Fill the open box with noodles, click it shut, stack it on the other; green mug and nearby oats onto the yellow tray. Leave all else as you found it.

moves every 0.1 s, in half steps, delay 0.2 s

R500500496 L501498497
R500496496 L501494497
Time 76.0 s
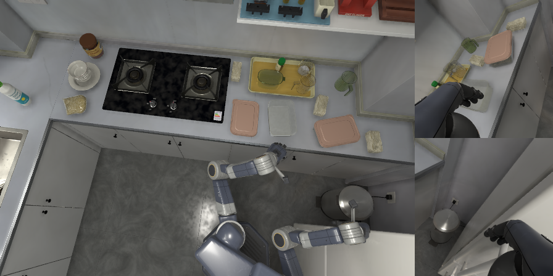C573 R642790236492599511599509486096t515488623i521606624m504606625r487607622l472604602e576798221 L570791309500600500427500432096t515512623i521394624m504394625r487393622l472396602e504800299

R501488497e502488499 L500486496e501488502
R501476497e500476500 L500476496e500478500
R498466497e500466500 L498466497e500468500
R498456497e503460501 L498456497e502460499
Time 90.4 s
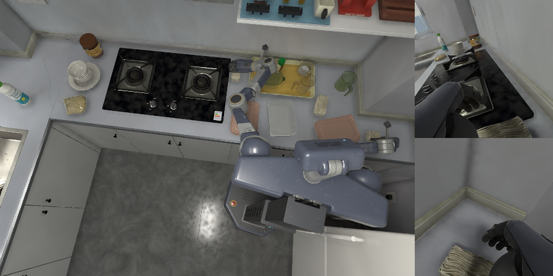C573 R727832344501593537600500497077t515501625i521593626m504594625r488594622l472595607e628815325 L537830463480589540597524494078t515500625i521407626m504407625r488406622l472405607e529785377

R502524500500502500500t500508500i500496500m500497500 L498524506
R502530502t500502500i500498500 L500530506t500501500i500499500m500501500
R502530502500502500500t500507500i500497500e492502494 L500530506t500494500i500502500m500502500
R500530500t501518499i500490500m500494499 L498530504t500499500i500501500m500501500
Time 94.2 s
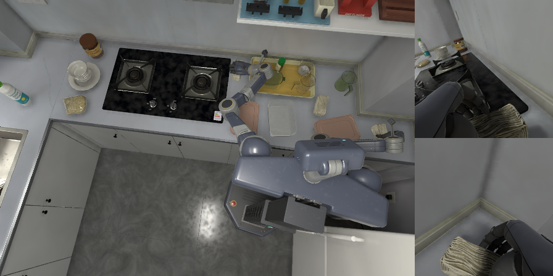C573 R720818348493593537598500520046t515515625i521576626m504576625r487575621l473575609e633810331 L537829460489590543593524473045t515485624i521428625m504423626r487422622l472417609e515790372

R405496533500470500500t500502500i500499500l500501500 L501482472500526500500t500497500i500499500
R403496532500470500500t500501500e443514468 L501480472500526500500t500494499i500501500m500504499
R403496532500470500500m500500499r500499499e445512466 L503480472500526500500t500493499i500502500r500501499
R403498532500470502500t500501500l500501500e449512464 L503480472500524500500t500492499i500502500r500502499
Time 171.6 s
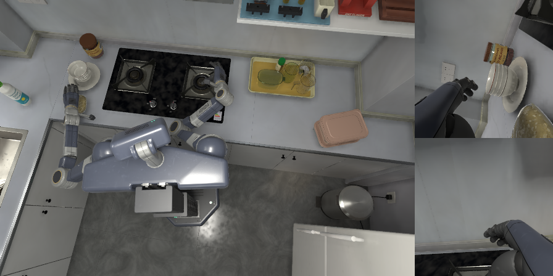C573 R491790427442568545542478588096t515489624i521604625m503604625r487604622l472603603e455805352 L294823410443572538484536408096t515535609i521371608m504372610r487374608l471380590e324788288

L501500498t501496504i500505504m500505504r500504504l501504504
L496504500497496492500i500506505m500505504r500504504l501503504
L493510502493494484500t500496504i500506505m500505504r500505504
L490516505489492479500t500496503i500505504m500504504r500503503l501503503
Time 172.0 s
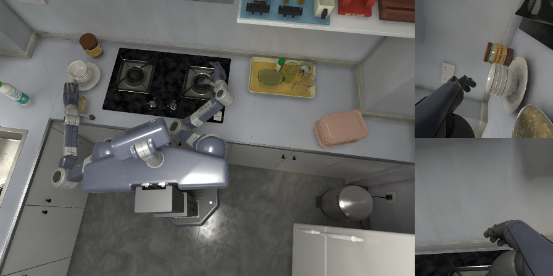C573 R491790427442568545542478588096t515489624i521604625m503604625r487604622l472603603e455805352 L293824410444574537487535407096t515533610i521374610m504374612r487374609l470379588e324787289

L485520505487490473500r500503502
L483518504487490472500t500497502
L483518504487488473500i500502501m500501500
L483518504487488473500i500499500
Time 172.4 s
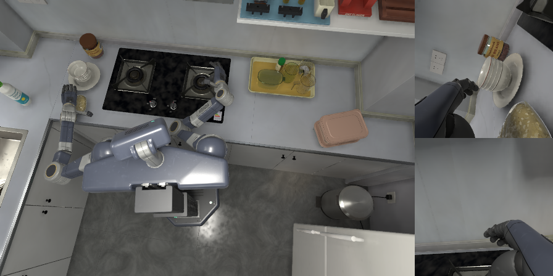C573 R491790427442568545542478588096t515489624i521604625m503604625r487604622l472603603e455805352 L290829411457587526499528404096t515529613i521379614m504378616r488378612l471382591e319774296

L485518505489490474500t500499500i500501500m500501500
L488514504493492480500i500499500m500499500
L493510502494494487500e499496525
L498502499497498492500t500501499e499492513
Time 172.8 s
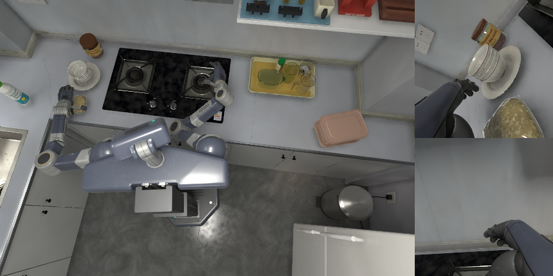C573 R491790427442568545542478588096t515489624i521604625m503604625r487604622l472603603e455805352 L287833412471594516510519402096t516527614i521380615m504379615r488378612l471382591e317767305

hold
hold
hold
L500508500498498493500
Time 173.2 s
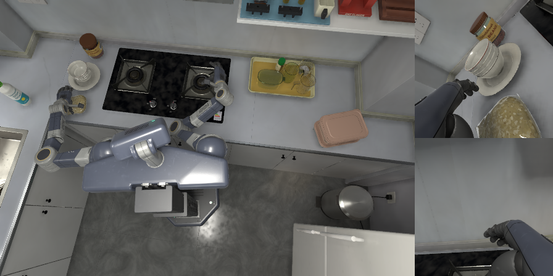C573 R491790427442568545542478588096t515489624i521604625m503604625r487604622l472603603e455805352 L287834412475596513512517402096t513527614i521378615m504378615r488378612l471382591e317766306

L497516501496496483500
R501500498 L497522503494494476500
L497528503493494474500
L499530504496496477500
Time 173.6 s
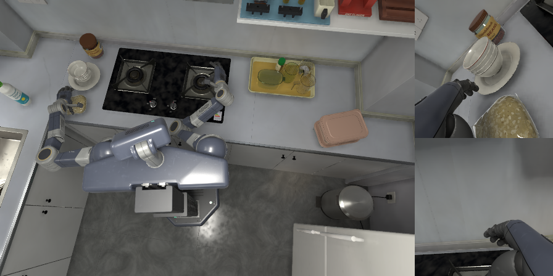C573 R491790427442568545543478588096t515489624i521604625m503604625r487604622l472603603e455805352 L286837412483598511516513402096t513527614i521378615m504378615r488378612l471382591e317770309

L499530502498498484500
L501530498
L501530498
L503528499500500500500
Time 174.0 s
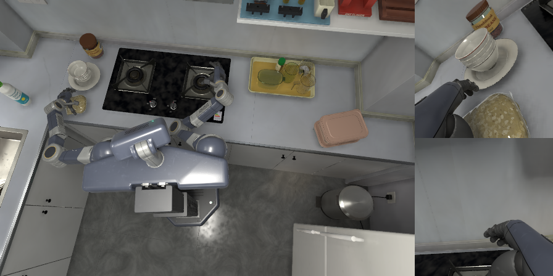C573 R491790427442568545542478588096t515489624i521604625m503604625r487604622l472603603e455805352 L286844413498600507520507402096t513527614i521378615m504378615r488378612l471382591e319777313

L503524499
L501512498
L501502498
hold
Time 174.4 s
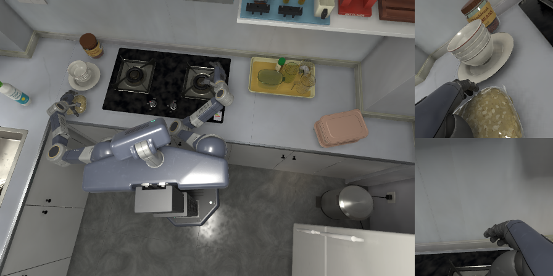C573 R491790427442568545542478588096t515489624i521604625m503604625r487604622l472603603e455805352 L286851413499600507520507402096t513527614i521378615m504378615r488378612l471382591e320781315

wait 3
L503496499
hold
L503496499
hold
hold
Lt502497502i500507504m500505503r500503503l500502502
Lt502489507i500515509m500513508r500511508l501509508
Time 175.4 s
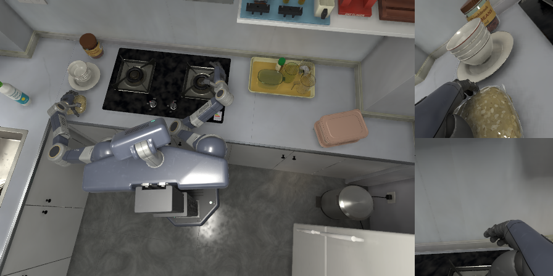C573 R491790427442568545542478588096t515489624i521604625m503604625r487604622l472603603e455805352 L286850413498600507520507402096t513527614i521378615m504378615r488378612l471382591e320780315

Lm500512508r500512508
Li500514506m500512506r500513506l500510508
Lt500495503i500516504m500513503r500513503l500510507
L501500496t500501500i500502501m500513502r500512502l500510506
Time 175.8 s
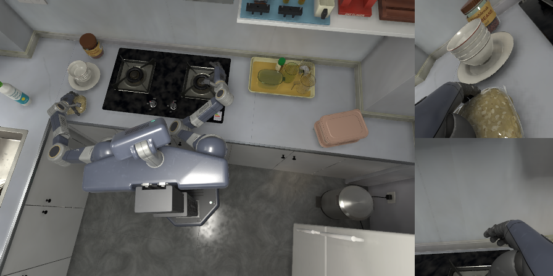C573 R491790427442568545543478588096t515489624i521604625m503604625r487604622l472603603e455805352 L286850413498600507520507402096t515519620i521390622m504389623r488390620l472391599e320780315

Lt500506495i500497499m500510501r500511501l500509505
Lt499502497m500502501r500509501
Lt499484506i500502500m501503501r500501500l500499499
Lt499474510i500506502m501504501
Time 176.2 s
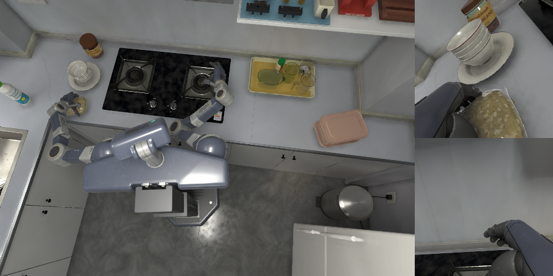C573 R491790427442568545542478588096t515489624i521604625m503604625r487604622l472603603e455805352 L286850413498600507520507402096t516527615i521391622m503397625r487401621l472403606e320781315

L503496499t500471510i500508502m500507501
L503478499t499476507i500507502e495480502
L502456501t499480505r500502501
L503436499502506505500t498479504i500509503m501510500r500505501l499499500
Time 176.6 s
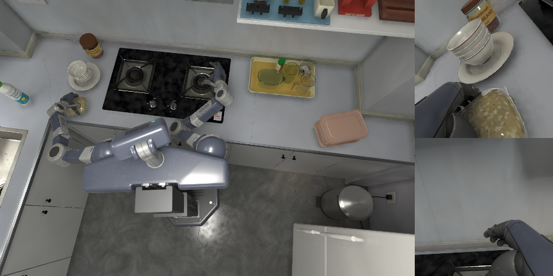C573 R491790427442568545543478588096t515489624i521604625m503604625r487604622l472603603e455805352 L286848413499600507520507402096t517512623i521394623m503397625r487397621l473403606e319779314

L505422498505514510500
L507418498506522513500
L511422500507528516500t499480503i500510503m500511500r500507501l500502501e494476487
L522438509506530517500e497480492
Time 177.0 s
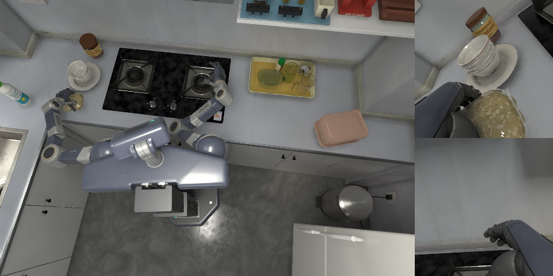C573 R491790427442568545542478588096t515489624i521604625m503604625r487604622l472603603e455805352 L286834413493599510510510401095t517508624i521397624m504398625r487398621l472402606e318773310

L533452519506528517500e499488497
L549466530507528516500r500506500e500500511
L560476538509530516500e501502513
L568484541508530518500t498481502r500503501
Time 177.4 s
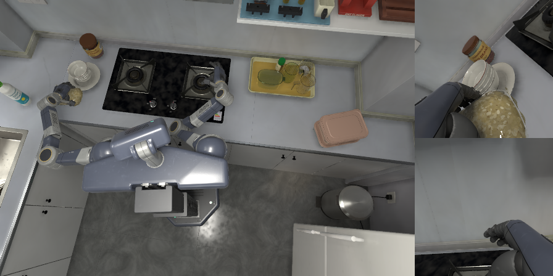C573 R491790427442568545543478588096t515489624i521604625m503604625r487604622l472603603e455805352 L294822419482597519483516403091t517507625i520399626m503401625r487401621l472404606e317770309

L568484541508530518500r500504501l500501500
L569484544508530518500i500508502m501508500r500504501
L570486542508530518500t498482502m501509500r500503500
L570486542508530518500l500501501e505502536
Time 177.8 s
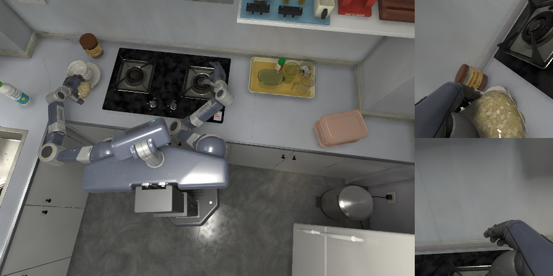C573 R491790427442568545543478588096t515489624i521604625m503604625r487604622l472603603e455805353 L308820429475592529459517411089t518505625i520399626m504402625r487401622l472404606e317771314

L567484543508530518500e506500539
L569484544508530518500e508504540
L570486542508530518500e510508540
L568486541508532518500e512506546
